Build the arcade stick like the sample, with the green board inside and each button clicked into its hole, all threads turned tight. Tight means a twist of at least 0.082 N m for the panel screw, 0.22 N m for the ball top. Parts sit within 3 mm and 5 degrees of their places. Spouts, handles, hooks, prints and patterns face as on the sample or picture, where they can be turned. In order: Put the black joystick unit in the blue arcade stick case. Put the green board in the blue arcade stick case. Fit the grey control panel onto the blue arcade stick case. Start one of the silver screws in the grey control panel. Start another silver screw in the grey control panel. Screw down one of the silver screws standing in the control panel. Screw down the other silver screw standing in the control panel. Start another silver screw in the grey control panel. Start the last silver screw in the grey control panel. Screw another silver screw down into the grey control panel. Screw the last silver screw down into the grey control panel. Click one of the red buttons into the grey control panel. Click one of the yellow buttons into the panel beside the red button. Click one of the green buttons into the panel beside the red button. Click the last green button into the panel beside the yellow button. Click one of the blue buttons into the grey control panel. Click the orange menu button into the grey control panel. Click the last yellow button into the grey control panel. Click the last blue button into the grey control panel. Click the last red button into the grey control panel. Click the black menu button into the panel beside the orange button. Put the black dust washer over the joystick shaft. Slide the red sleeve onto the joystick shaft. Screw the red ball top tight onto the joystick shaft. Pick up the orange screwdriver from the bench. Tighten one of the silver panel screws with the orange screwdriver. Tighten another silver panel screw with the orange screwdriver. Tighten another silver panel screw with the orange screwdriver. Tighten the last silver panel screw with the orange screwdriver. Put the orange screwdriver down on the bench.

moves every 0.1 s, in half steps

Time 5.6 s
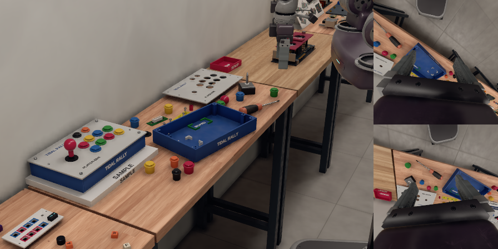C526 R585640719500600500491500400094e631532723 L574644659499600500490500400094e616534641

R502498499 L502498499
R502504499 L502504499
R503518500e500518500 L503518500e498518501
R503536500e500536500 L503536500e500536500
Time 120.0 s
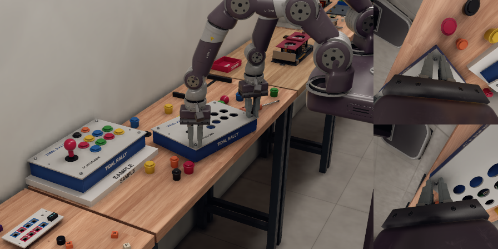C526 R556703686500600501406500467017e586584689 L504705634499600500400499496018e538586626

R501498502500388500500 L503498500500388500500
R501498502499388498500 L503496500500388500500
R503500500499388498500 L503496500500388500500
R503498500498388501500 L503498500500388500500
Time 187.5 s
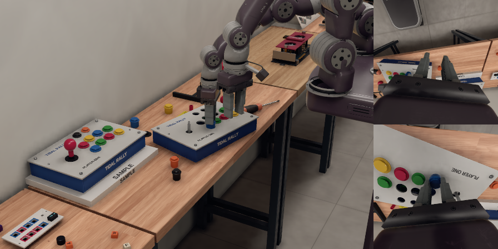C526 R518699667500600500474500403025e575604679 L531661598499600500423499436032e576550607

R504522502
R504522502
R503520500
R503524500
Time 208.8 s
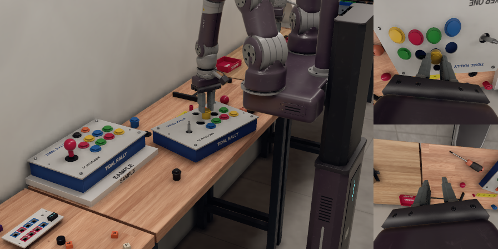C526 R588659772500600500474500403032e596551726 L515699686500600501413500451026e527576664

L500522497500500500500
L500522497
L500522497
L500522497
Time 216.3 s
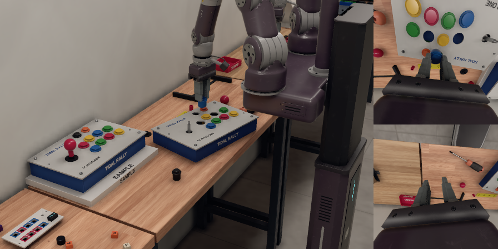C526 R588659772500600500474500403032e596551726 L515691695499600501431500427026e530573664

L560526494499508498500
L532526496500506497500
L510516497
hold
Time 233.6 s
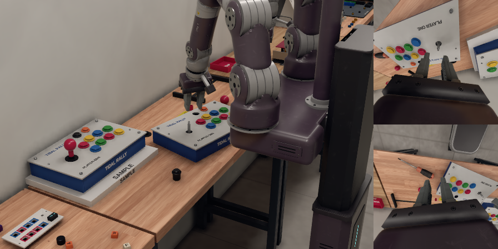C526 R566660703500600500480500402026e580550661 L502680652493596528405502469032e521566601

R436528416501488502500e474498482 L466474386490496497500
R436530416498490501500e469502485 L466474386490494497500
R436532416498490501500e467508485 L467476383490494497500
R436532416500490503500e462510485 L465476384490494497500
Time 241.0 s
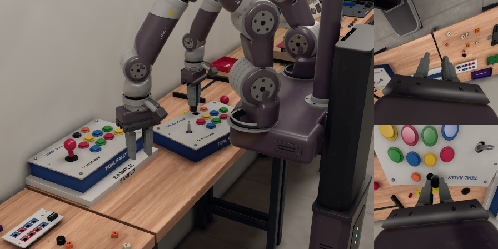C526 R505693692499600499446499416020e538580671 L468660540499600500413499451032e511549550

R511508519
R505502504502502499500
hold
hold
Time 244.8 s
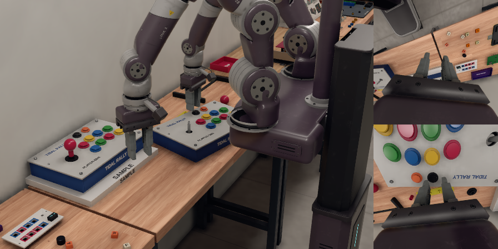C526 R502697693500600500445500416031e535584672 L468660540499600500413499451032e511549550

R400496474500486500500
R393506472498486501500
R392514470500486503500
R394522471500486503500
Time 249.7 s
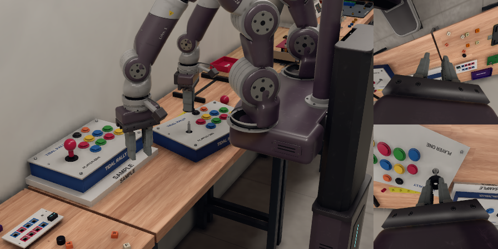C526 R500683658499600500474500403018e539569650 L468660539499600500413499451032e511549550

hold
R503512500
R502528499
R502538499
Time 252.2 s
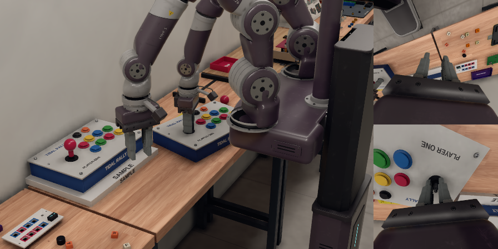C526 R499703658500600500474500403018e529584652 L468660539499600500413499451032e511549550

hold
hold
R503500500500500500510
hold
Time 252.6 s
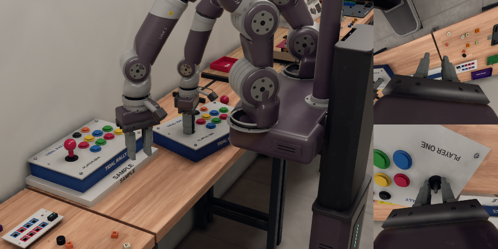C526 R499703658500600500474500403028e529584652 L468661539499600500413499451032e511549550

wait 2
R503496500
R503484500
R500466500
R500452500500502500500
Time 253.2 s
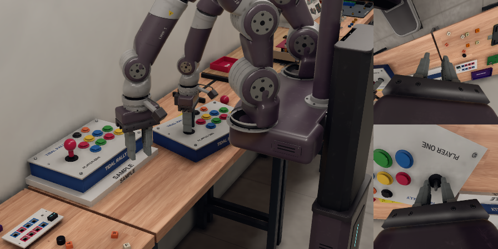C526 R499700658500600500474500403028e530582652 L468661540499600500413499451032e511549550

R502440503500504500500
R503426518500510500500
R502418536500514500500
R504434564500516500500
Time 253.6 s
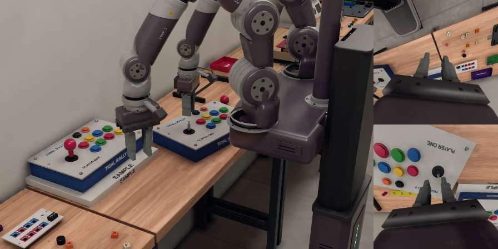C526 R499685662499600500468500405028e537571652 L468661539499600500413499451032e511549550

R505458588500516500500
R507486604500516500500
R507506609499516498500
R507516611502516499500
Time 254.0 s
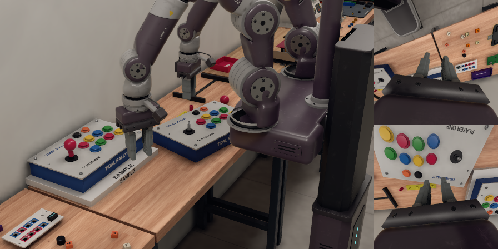C526 R500681681499600499458499409028e540571663 L468660540499600500413499451032e511549550

R509520610502516499500
R507522609503516500500
R507522609503516500500
R507524609503516500500
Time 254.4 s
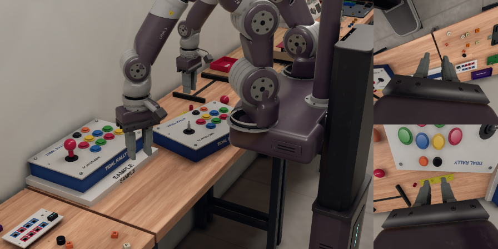C526 R501685704500600499447499415028e539579676 L468660540499600500413499451032e511549550

R509528607503516500500
R508540603503516500500
R507554594503516500500
R507572574501516502500
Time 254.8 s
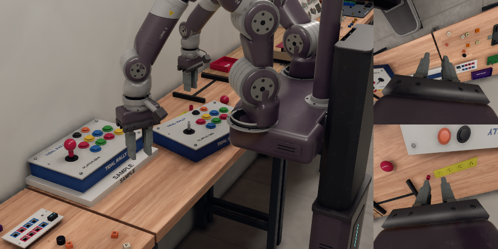C526 R501693725500600500438500422028e539592689 L468660540499600500413499451032e511549550

R506582555501516502500
R506576532503514500500
R503560515503512500500
R502534503
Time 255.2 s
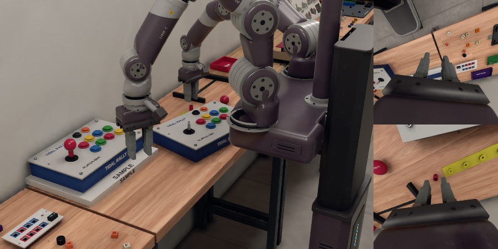C526 R502708734500600500430500428028e538607695 L468660540499600500413499451032e511549550

R503512500
hold
hold
hold
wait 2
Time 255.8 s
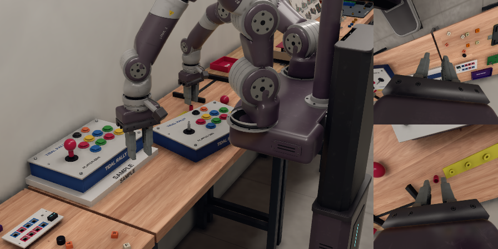C526 R502710734500600500430500429028e538608695 L468660540499600500413499451032e511549550

R500498497
hold
R500498497
hold
hold
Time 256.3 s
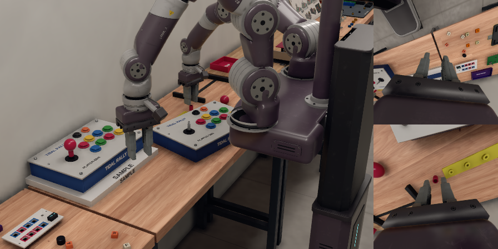C526 R502710734500600500430500429028e537608695 L468660540499600500413499451032e511549550

R502508499
R502516499
R502524499
R502524499
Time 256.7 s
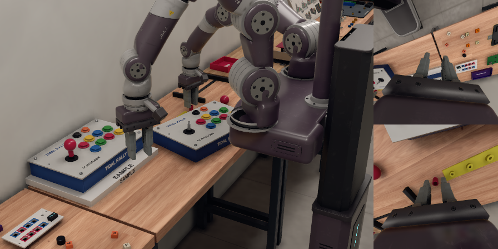C526 R502714734500600500430500429028e537611695 L468660540499600500413499451032e511549550

R502520499
R502512499
R502506499
hold
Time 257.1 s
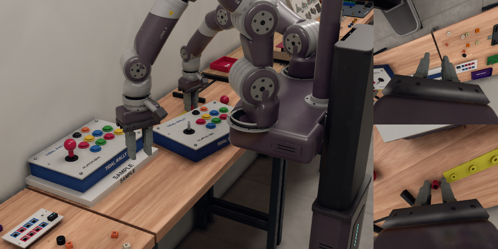C526 R502716734500600500430500429028e537614695 L468660540499600500413499451032e511549550

hold
hold
R502498499500500500472
hold
hold
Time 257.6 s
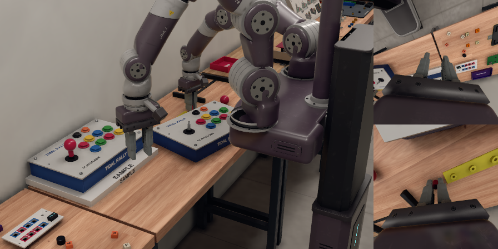C526 R502716734500600500430500429014e537614695 L468660540499600500413499451032e511549550

hold
R502490499
R502474499500498500500
R500452490500494500500
R500434473500488500500
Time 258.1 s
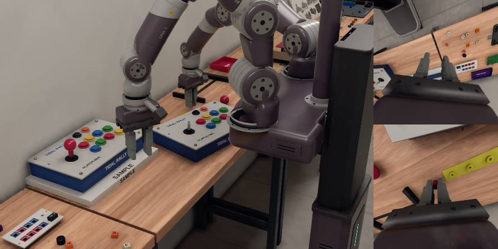C526 R502712733500600500431500428014e537609694 L468660540499600500413499451032e511549550

R499428448500484500500
R498434422499482498500
R498448405499482498500
R499462397499482498500e499442441
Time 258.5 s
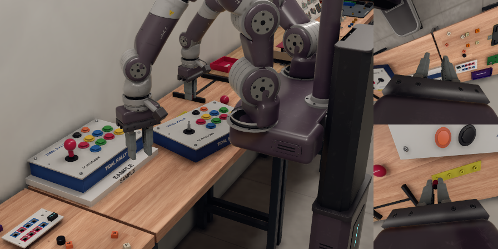C526 R501699718500600501440501420014e537592686 L468660540499600500413499451032e511549550

R498470392497482500500e498452440
R498474392497480500500e498458440
R497474394497482500500
R498476392499482498500
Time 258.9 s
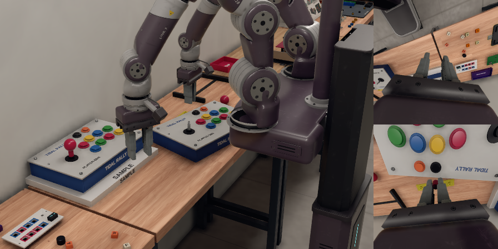C526 R501693696500600501452501412014e537583672 L468660540499600500413499451032e511549550

R498476392499482498500
R498476392497482500500
R498478392498482501500
R499482394498482501500
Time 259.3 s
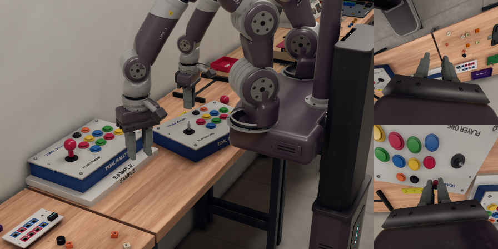C526 R500689674500600501463501407014e537575659 L468660539499600500413499451032e511549550

R499492407497482500500
R500502428497484500500
R501508457497490500500
R501506482
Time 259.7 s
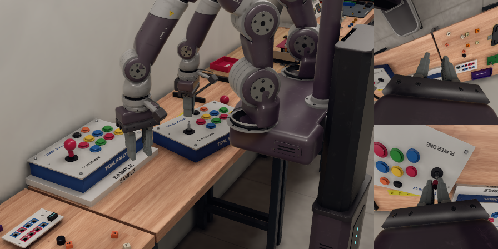C526 R500688658500600501474501404014e536574650 L468661539499600500413499451032e511549550

hold
hold
hold
hold
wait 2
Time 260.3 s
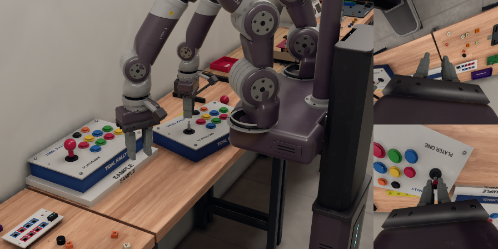C526 R499689658500600500474500403014e536574650 L468660539499600500413499451032e511549550

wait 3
R503506500
R503512500
R503518500
R503518500
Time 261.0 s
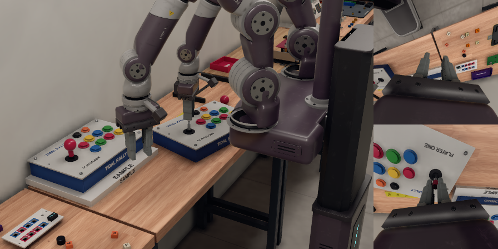C526 R500691658500600500474500403014e535576651 L468660539499600500413499451032e511549550

R503514500
R503510500
R503506500
R503504500
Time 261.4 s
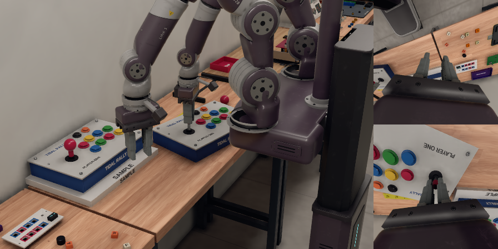C526 R500694658500600500474500403014e534578651 L468660539499600500413499451032e511549550

R503502500
R503502500
R503504500
R503504500
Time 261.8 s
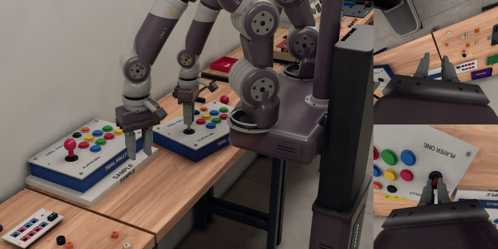C526 R500695658500600500474500403014e533579651 L468660539499600500413499451032e511549550

R503502500
hold
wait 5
R504498499
hold
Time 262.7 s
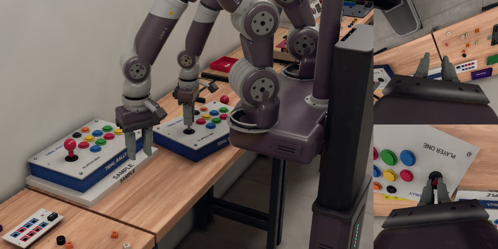C526 R500696658500600500474500403014e533579651 L468661539499600500413499451032e511549550

hold
hold
R503506500
R504514499
R504516499
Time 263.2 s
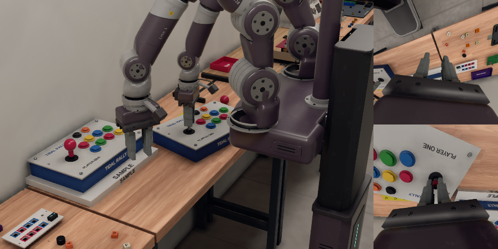C526 R500697658500600500474500403014e532580651 L468660539499600500413499451032e511549550

R503516500
R503512500
R504508499
R504504499
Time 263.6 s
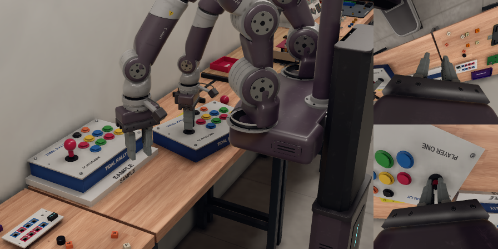C526 R500700658500600500474500403014e531582651 L468661539499600500413499451032e511549550

hold
R503500500
hold
R503500500500500500538
hold
